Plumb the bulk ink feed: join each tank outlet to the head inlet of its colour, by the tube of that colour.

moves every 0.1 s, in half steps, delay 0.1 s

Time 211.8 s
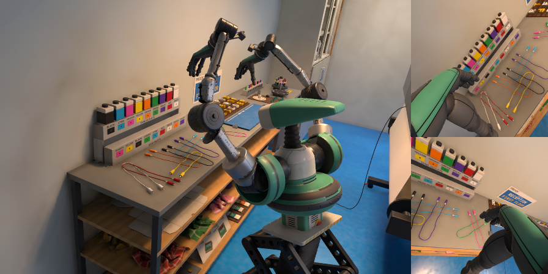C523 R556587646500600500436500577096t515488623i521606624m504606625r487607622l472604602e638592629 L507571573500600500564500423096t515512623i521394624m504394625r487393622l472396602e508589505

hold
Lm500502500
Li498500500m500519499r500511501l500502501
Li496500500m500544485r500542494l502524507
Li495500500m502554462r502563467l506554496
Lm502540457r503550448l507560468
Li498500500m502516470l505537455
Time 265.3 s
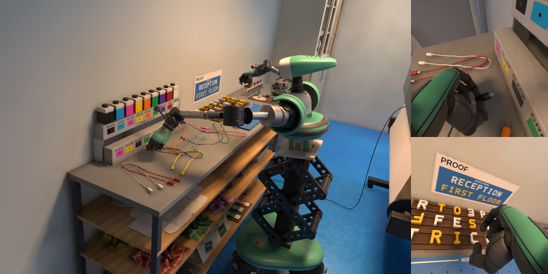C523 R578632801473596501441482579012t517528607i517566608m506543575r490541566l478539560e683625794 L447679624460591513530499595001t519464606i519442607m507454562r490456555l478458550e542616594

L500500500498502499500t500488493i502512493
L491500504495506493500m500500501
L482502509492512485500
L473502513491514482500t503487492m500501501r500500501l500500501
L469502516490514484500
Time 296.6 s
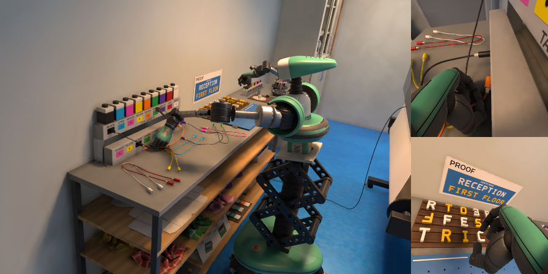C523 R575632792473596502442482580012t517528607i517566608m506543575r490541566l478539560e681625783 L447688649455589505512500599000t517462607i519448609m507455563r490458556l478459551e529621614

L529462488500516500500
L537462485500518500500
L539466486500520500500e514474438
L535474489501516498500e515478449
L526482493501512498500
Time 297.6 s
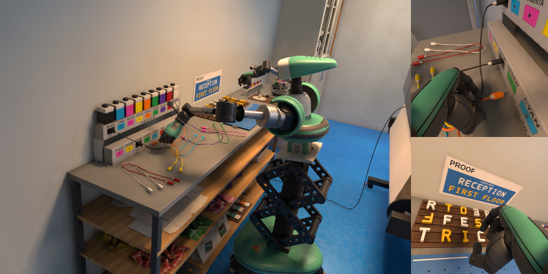C523 R575632792473596502442482580012t517528607i517566608m506543575r490541566l478539560e681625783 L459677646457589514531500595000t517462607i519449609m507455563r490458556l478459551e533613595

hold
hold
L509488496500508500500
L517478493500520500500
L523474489500540500500
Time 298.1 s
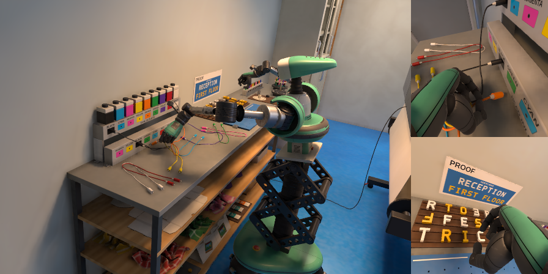C523 R575632792473596502442482580012t517528607i517566608m506543575r490541566l478539560e681625783 L459676645457589515533500594000t517462607i519448609m507455563r490458556l478459551e533613594

L522476487500558500500
L523478485500566500500
L524480483499568497500
L524484483498570499500
L524488483500570500500
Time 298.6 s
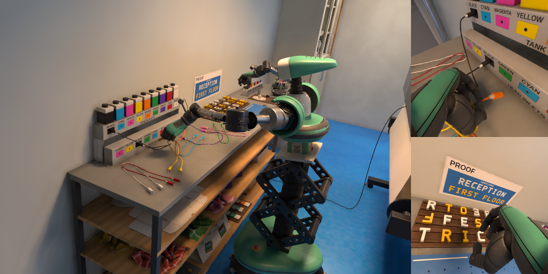C523 R575632792473596502442482580012t517528607i517566608m506543575r490541566l478539560e681624783 L466670643470590533574500567000t517462607i519449609m507455563r490458556l478459551e545614573

L524490483500568500500
L524494483500568500500
L525498481500568500500
L523500481498568499500
L523502481498568499500
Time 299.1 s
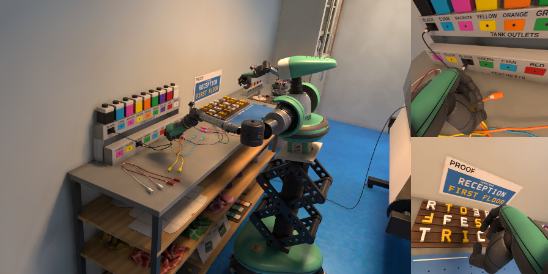C523 R575632792473596502442482580012t517528607i517566608m506543575r490541566l478539560e681624783 L473669639495590543599500511000t517462607i519448609m507455563r490458556l478459551e559621558

L523504482500568500500
L523506482500568500500
L522508484498570499500
L523510485498570499500
L522510487499570502500
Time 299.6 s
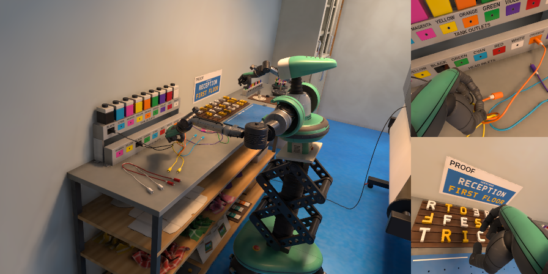C523 R575632792473596502442482580012t517528607i517566608m506543575r490541566l478539560e681624783 L480670634521591537587499451000t517462607i519448609m507455563r490458556l478459551e561622557

L522510487499570502500
L522512487500570500500e459482533
L522516487500568500500
L522516489499568502500
L522522489499570502500
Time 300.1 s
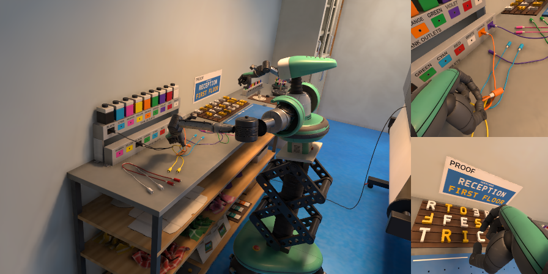C523 R575632792473596502442482580012t517528607i517566608m506543575r490541566l478539560e681624783 L487673630538591517541500409000t517462607i519449609m507455563r490458556l478459551e552619565

L519522489500570500500
L517526493500568500500
L516530495500564500500
L513542496497544501500
L510550494497520501500
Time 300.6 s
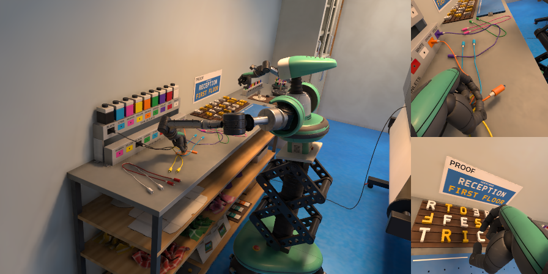C523 R575632792473596502442482580012t517528607i517566608m506543575r490541566l478539560e681624783 L492680626540591493481501402000t517462607i519449609m507455563r490458556l478459551e540619578

L508542493500506500500
L505526496
L501512498
hold
hold
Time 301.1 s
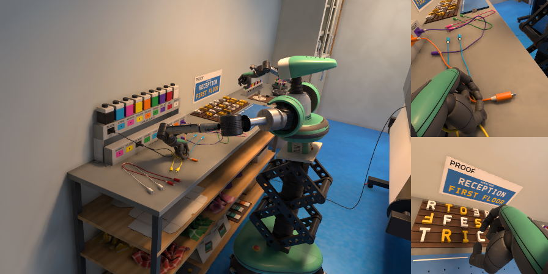C523 R575632792473596502442482580012t517528607i517566608m506543575r490541566l478539560e681624783 L493689625539591489472500404000t517462607i519449609m507455563r490458556l478459551e539622581

L500500500
hold
hold
hold
Lt501492495
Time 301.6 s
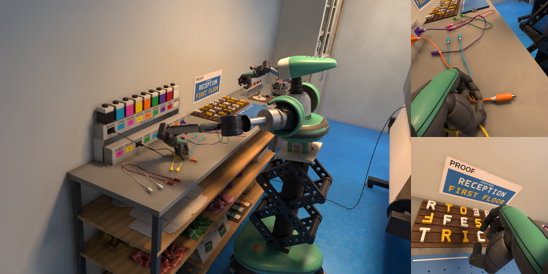C523 R575632792473596502442482580012t517528607i517566608m506543575r490541566l478539560e681624783 L493689625539591489472500404000t517462607i519449609m507455563r490458556l478459551e539622581

Lt501496497i501503496m500500502r500500502l500501501
Lt500505499i499492499m500501504r500501504l500501503
Lt500511500i498485499m500501509r500502508l501502507
Lt500513502i498485500m500501509r500502507
Lt500508502r500501506l501501505
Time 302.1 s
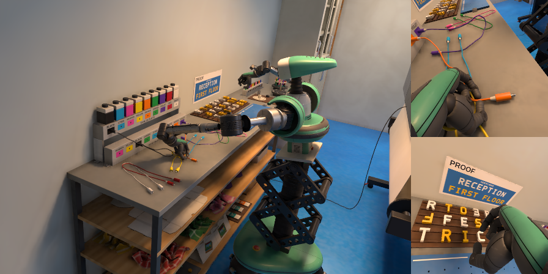C523 R575632792473596502442482580012t517528607i517566608m506543575r490541566l478539560e681624783 L493689625539591489472500404002t517466606i518441607m507456567r490459561l478460555e539622581

Lt500503500m499500505r500500504l500500503
Lr499500504l500500503
hold
Li500501501
L500498500m500499500
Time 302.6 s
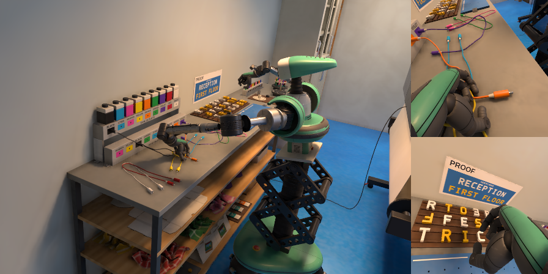C523 R575632792473596502442482580012t517528607i517566608m506543575r490541566l478539560e681624783 L493689625539591489472500404015t517474607i517432607m506457576r490460568l479461561e539622581

L500496500i500501500r500500499
L500494500
L502486501m500500499r501500498l500500499
L502474501
L500458500l500500499
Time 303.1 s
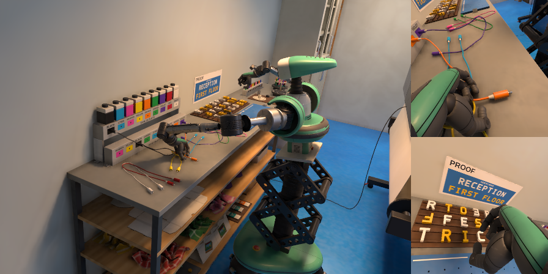C523 R575632792473596502442482580012t517528607i517566608m506543575r490541566l478539560e681624783 L493687625539591489472500404015t517474607i517432608m506456575r490460568l479461561e539622581

L499446502
L499440502
L500444500
L500466500
L500488500
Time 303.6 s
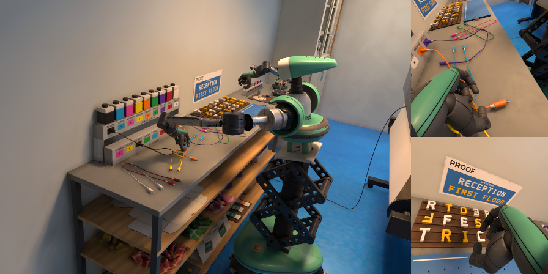C523 R575632792473596502442482580012t517528607i517566608m506543575r490541566l478539560e681624783 L493674625539592489472500404015t517474607i517433608m506456574r490460567l479461560e540619578

hold
hold
L501484503t500498499i500502499r500500499l500500499
L503466508500498500500t500495499i501504499m500500498r500499498l500500498
L509446527500486500500t500498500i500501500m500500499r500500499l501500500
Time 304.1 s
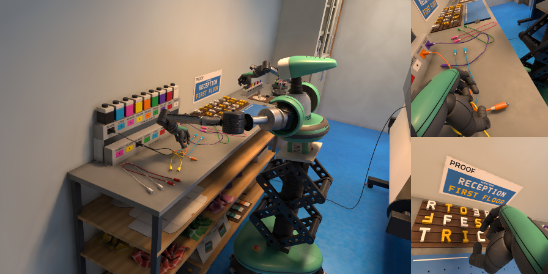C523 R575632792473596502442482580012t517528607i517566608m506543575r490541566l478539560e681624783 L493670626539591489472500404013t517473606i517433607m506456574r490460566l478461559e540618578

L515436550500470500500t500501501i500499501m500500501r500500501e521476472
L523442574500452500500l500500501
L528458591500440500500t500501500m500500501
L529476598501434498500
L530488600501432498500
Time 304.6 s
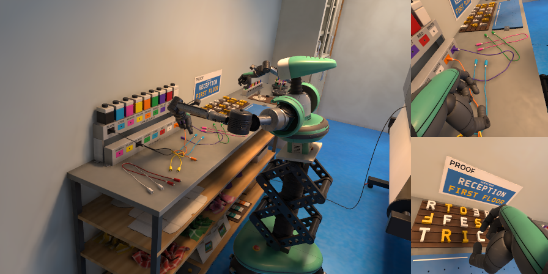C523 R575632792473596502442482580012t517528607i517566608m506543575r490541566l478539560e681625783 L498657643540591503509499400013t517473607i518433608m506456574r491460566l479461560e546614571

L531496601502430501500
L533504602502432501500
L533514598502434501500
L531526592502436501500e491490509
L528540582504440502500e482486518
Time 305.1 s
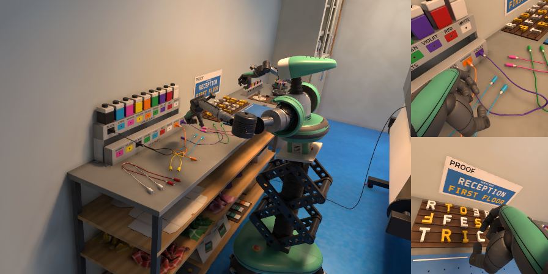C523 R575632792473596502442482580012t517528607i517566608m506543575r490541566l478539560e681625783 L506659670532591525565498424013t517472606i518433608m506456574r491460566l479461560e550616566

L525552569502444501500e477486531
Re497504501 L520564553502452501500e471502535
L513566536502464501500
L508562520503476499500
L504542509
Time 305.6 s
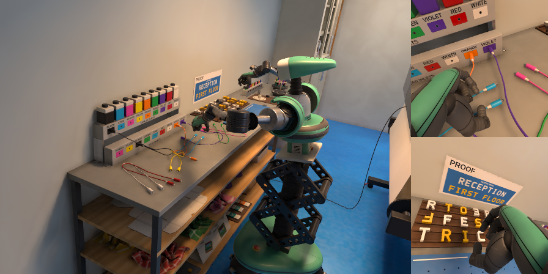C523 R575632792473596502442482580012t517528607i517566608m506543575r490541566l478539560e680625783 L511674685518591537590499457013t517472606i518433608m506456574r491460566l479461560e544614573

L504526502
hold
hold
hold
L500508509497500501500t500499500i500501500
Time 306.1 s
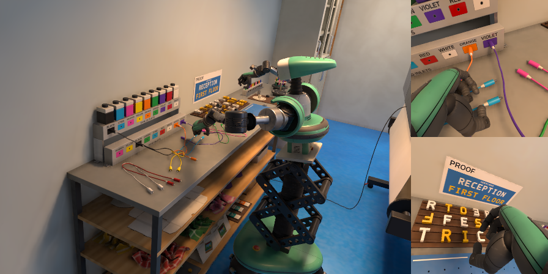C523 R575632792473596502442482580012t517528607i517566608m506543575r490541566l478539560e681625783 L511679686517591538592500460013t517472606i518433608m506456574r491460566l479461560e543616575

L503518517t500496499i500504499m500500499r500500498l500500499
L506530523496500503500t500499500i500501500m501500500r499500500l501500500
L507536522t500496499i500504499m500500499r500500499l500500499
L505534516t500501500i500501500m500500501r500500501l501500500
L503528508t500498499i500504499m500500498r500500498l500500499
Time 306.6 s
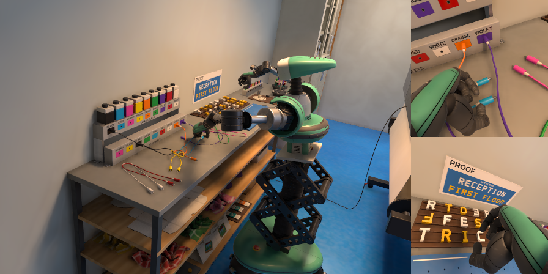C523 R575632792473596502442482580012t517528607i517566608m506543575r490541566l478539560e681625783 L512685690516592536591500460008t517469606i518436607m506457574r490460566l479461559e539617581

L501520503t500500501i500500501m500500501r500500501l500500501
L502512501t500499500i500502499m500499500r500499500l500499500
Lt500500501i500500501m500500501r500500501l500500501
L500502500t500498499i500503499l500500499
L500500500t500500501i500500501l500501500
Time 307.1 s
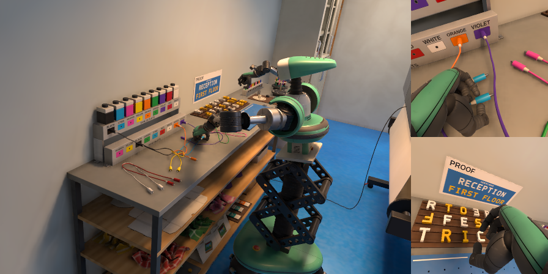C523 R575632792473596502442482580012t517528607i517566608m506543575r490541566l478539560e680625783 L512689691516592537592500460006t517469606i518438608m506456574r490460566l479461560e538619583

Lt500496500i501505500
Ll500500501
Lt500496500i500505500
Lt500499499i500502499
Lt501496497i501504497m500500498r500499498l501499498
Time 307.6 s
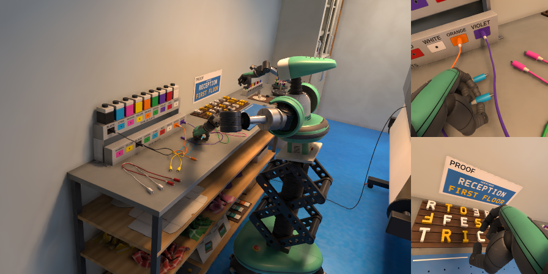C523 R575632792473596502442482580012t517528607i517566608m506543575r490541566l478539560e681625783 L512689691516592537592500460002t517466607i518441609m506457574r490460566l478461560e538619583

Lt501493496i501507495m500500497r500500497
Lm500500497r500500497l501500497
L500498500t501492497i502507497m500500497r500500497l500500497
Lm500500497r500500497e499490502
Li501507497m500500497r500500497l500500498
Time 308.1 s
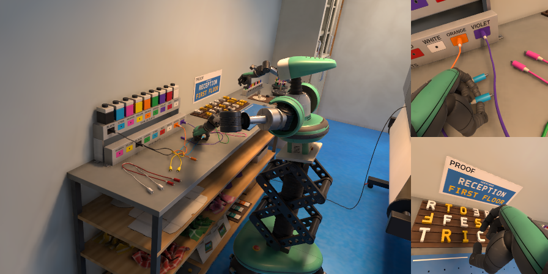C523 R575632792473596502442482580012t517528607i517566608m506543575r490541566l478539560e681625783 L512689691516592537592500460001t518466606i519442608m507457570r490460562l479460556e538619583

Lm500500497r500500497l501499498
hold
Lm500500497r500499497l500499498
L500492500t502486492i503514492m500499498r499499498
L500476500t503477485i505521485r499499499
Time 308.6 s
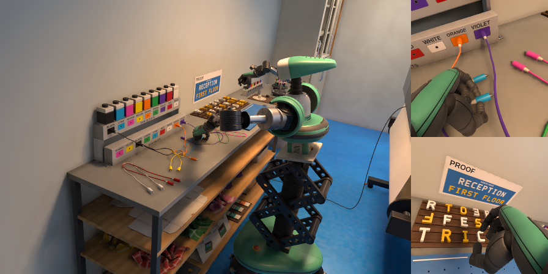C523 R575632792473596502442482580012t517528607i517566608m506543575r490541566l478539560e681625783 L512689691516592536592500460001t518465606i518442608m507456565r491459558l479459553e538618583

L497450496500492500500t504473481i506524481m500499499r499499499l500499499
L495422493500478500500t504473481i506525481m500499499
L488404485500462500500r500499499
L475398474500448500500m500500499r500499499l500500499e507466495
L461408462500440500500i506525480
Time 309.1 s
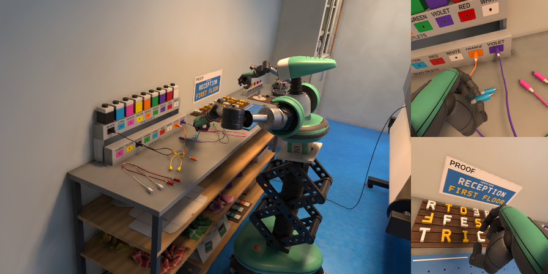C523 R575632792473596502442482580012t517528607i517566608m506543575r490541566l478539560e681625783 L510671689508592539598500479000t518464606i518442608m507455564r490458557l478458552e539614580

L448422449500438500500
L435444438500436500500
L426462429500436500500
L421482426500436500500e499490506
L419500425500436500500e495494511
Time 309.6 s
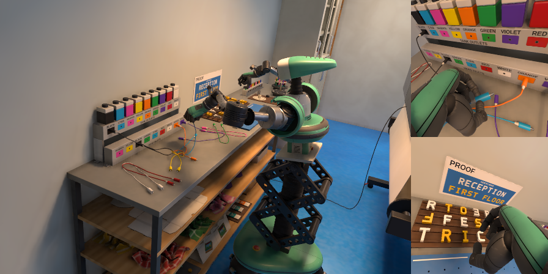C523 R575632792473596502442482580012t517528607i517566608m506543575r490541566l478539560e681625783 L494655673486591539594500535000t518464606i518442608m507455563r490458556l478458551e541609579

L417516429499436502500e489494521
L417532433497438501500
L420548446499438502500
L429568459499438502500
L441578474499450502500
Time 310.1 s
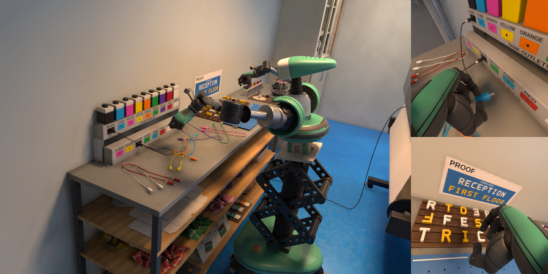C523 R575632792473596502442482580012t517528607i517566608m506543575r490541566l478539560e681625783 L472663656467591525560500580000t518464606i518442608m507455563r490458556l478458551e538609585

L457574492499472502500
L472560497e487518529
L487540500e493508519
L495520502500500500500
L497508501
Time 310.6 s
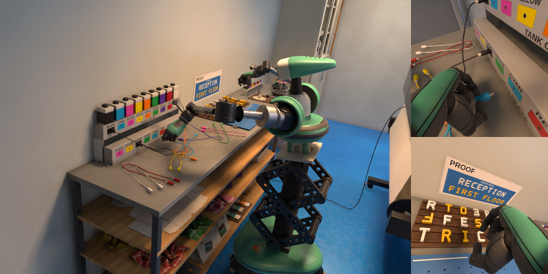C523 R575632792473596502442482580012t517528607i517566608m506543575r490541566l478539560e681625783 L463678654462591518545501589000t518464606i518442608m507455563r490458556l478458551e533614596

hold
hold
hold
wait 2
L487498509497500496500
L473500518496500491500
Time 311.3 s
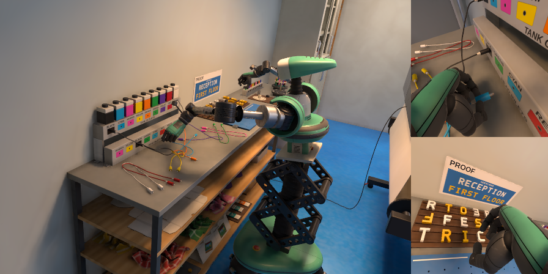C523 R575632792473596502442482580012t517528607i517566608m506543575r490541566l478539560e681625783 L463679654463591518545500589000t518464606i518442608m507455563r490458556l478458551e532614597

L467500521496502491500
L471500517496502494500
L478498511
L485498508
L490498506
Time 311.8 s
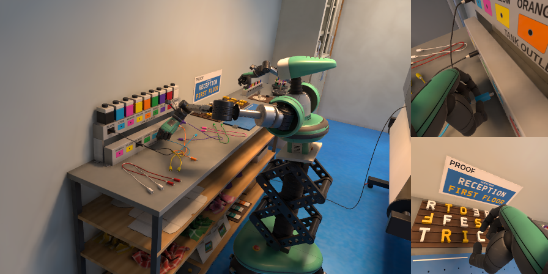C523 R575632792473596502442482580012t517528607i517566608m506543575r490541566l478539560e681625783 L456679659468594516546500589000t518464606i518442608m507455563r490458556l478458551e530615605

L493498505
L494498504
L493500505500498500500
L491500509500496500500
L489500512
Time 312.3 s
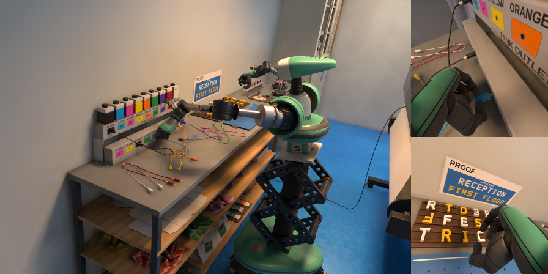C523 R575632792473596502442482580012t517528607i517566608m506543575r490541566l478539560e681625783 L454679660468594516545500589000t517464606i518442608m507455563r490458556l478458551e530615608

L490500511500498500500
hold
hold
L488500510500498500500
L483500511500494500500
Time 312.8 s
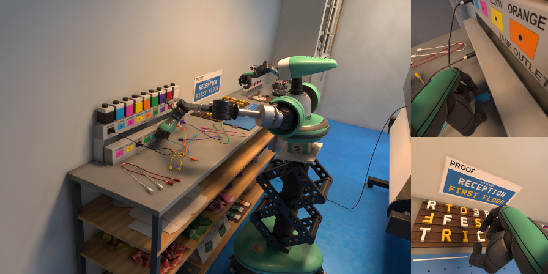C523 R576632792473596502442482579012t517528607i517566608m506543575r490541566l478539560e681625783 L453679660468594515543500590000t516463605i518442608m507455563r490458556l478458551e530616610

L482500513502492501500
L481500515501494503500
L481500515
L484500514500500500500
hold
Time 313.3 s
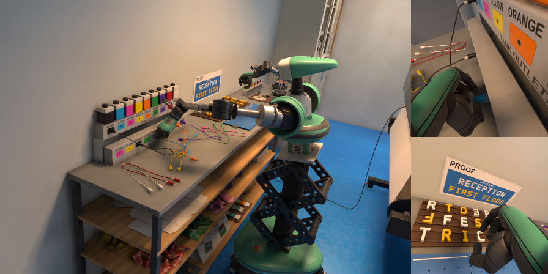C523 R576631791473596502442482579012t517528607i517566608m506543575r490541566l478539560e681625783 L452679661466593513538501593000t512462605i518441608m507455563r490458556l478458551e529617613

hold
L485502517500500500500
L481502520500496500500
hold
hold
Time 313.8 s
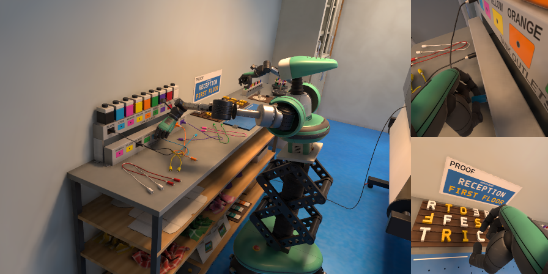C523 R576631791473596502442482579012t517528607i517566608m506543575r490541566l478539560e681625783 L451679661466593512535501594000t510462604i518441607m507455563r490458556l478458551e529617615

hold
L486498520
L486496520
L486496522
L488498523
L489502521
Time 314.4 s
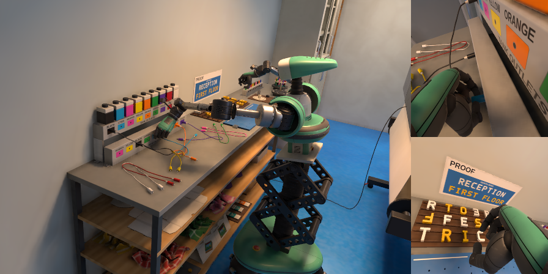C523 R576631791473596502442482580012t517528607i517566608m506543575r490541566l478539560e681625783 L451679662466593512535501594000t510461604i518441608m507455563r490458556l478458551e529617616

L488504519500502500500
L487504516
L486504515
L485502512501502498500
L483500511
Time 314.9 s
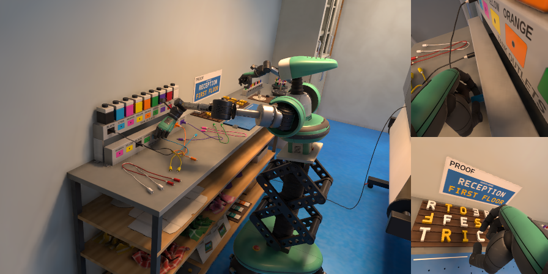C523 R576631791473596502442482580012t517528607i517566608m506543575r490541566l478539560e681625783 L451679662466593512534501594000t511461604i518441607m507455563r490458556l478458551e529618617

L484498514
L486498515500502500500
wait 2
L486500515
Le500492518
hold
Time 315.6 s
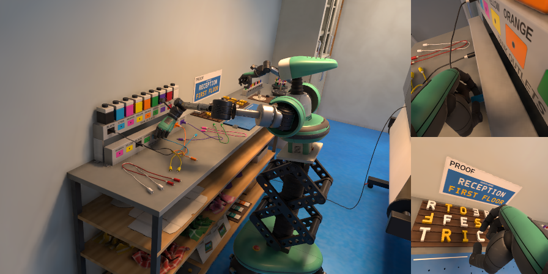C523 R576631791473596502442482579012t517528607i517566608m506543575r490541566l478539560e681625783 L451679662466593512533500594000t511461604i518441607m507455563r490458556l478458551e529618617

hold
L489498508500508500500
L496498503500514500500
L502498496498516499500
L505498494498516499500
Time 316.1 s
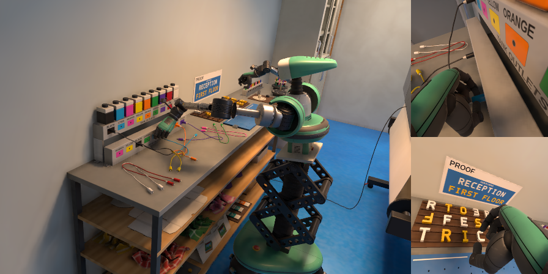C523 R576632792473596502442482580012t517528607i517566608m506543575r490541566l478539560e681625783 L451679662466593513538501592000t512462604i518441607m507455563r490458556l478458551e529616615

L505498496
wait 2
Lt505481487i504521486
L500500500t501493496i501508496
Lt500501500i499500500
L500500500t500501500i500499500
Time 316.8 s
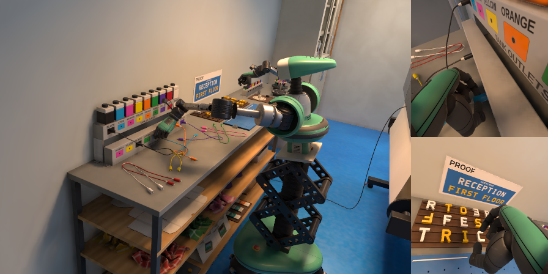C523 R575632792473596502442482580012t517528607i517566608m506543575r490541566l478539560e681625783 L452679661467593514543501590000t514463605i519441607m507455563r490458556l478458551e529615612

Lt500501500i500498500
Lt500502500i500498500
Lt501506500i500495499m500500502r500501501l500501501
Lt502509501i499493500m500501505r500503503l500500503
Lt503507501i499496500m500500506r500501506l500501504
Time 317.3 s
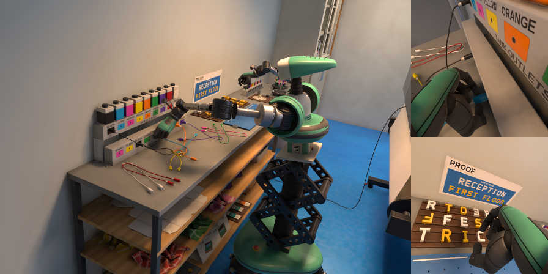C523 R575632792473596502442482580012t517528607i517566608m506543575r490541566l478539560e681625783 L452679661468593515543501590008t514469605i518436607m507455564r490458557l478459552e529615612

L506498496t502502501m500500506r500501505l501503504
L518494491m500500506l501502504
L532486481500506500500r500500502l501501504
L550474472501520498500r500500502
L558462466503536499500r500500502
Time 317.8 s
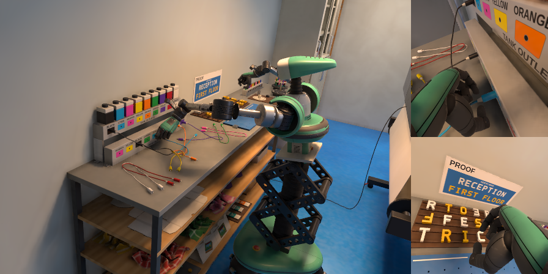C523 R575632792473596502442482580012t517528607i517566608m506543575r490541566l478539560e681625783 L456677658468593516546501589013t517473606i517433608m507456573r490460563l478461558e530614607

L551450470502554501500r500500502
L543442482502564501500m500500501r500500502e547486394
Re500502500 L542444501500568500500
L545450521500568500500
L550468534501568498500
